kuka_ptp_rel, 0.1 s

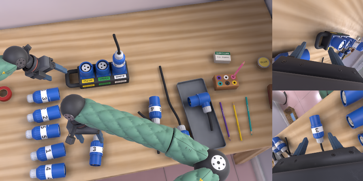R joints 66 69 -65 127 96 -114 81, 532 -382 94, -33 -14 -93, 34 91 -26, 68. L joints 88 5 -94 70 -69 56 51, 846 -311 80, -7 -57 -82, -11 -81 57, 76. Torso joints 565. Camera 178 -380 1346, 37 -16 -92, -29 -95 5

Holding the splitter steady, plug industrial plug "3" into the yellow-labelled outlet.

R: PTP_REL {A1 0.08, A2 0.21, A3 -1.60, A4 -0.22, A5 -1.46, A6 0.81, A7 -1.01}
L: PTP_REL {A1 -0.03, A2 -0.03, A3 0.07, A4 -0.05, A5 0.10, A6 0.16, A7 -0.22}
L: GRIP(36.4)
